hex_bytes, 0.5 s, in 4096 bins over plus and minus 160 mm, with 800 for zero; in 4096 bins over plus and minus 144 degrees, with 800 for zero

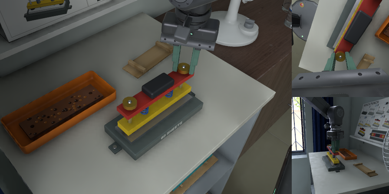R 102 449 522, 0 100 0, -97 0 24, 27. Camera 576, 2 73 69, 100 -3 0

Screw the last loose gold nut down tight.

8007FF80080180089CFFF
